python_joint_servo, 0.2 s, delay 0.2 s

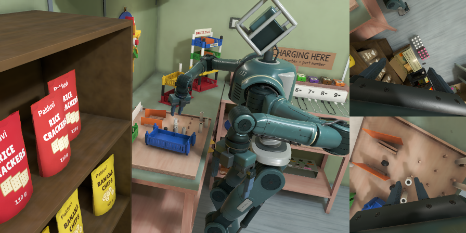R joints 81 34 -94 112 -113 95 127, 432 -145 919, 18 -22 -96, -75 -66 1, 34. L joints 90 136 -78 119 -84 100 -143, 121 559 1044, 1 0 -100, -79 61 -1, 110. Torso joints 417. Base. Camera 156 1295 1580, 17 -89 -42, -97 -22 7
right.servo_j([1.422, 0.598, -1.643, 1.951, -1.966, 1.655, 2.221])
right.gripper.move(0.034)
left.servo_j([1.568, 2.372, -1.362, 2.083, -1.461, 1.743, -2.501])
left.gripper.move(0.110)
torso.move(0.417)
base.move(0.000, 0.000, 0.000)

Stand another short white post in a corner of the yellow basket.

right.servo_j([1.375, 0.600, -1.674, 1.954, -2.047, 1.606, 2.240])
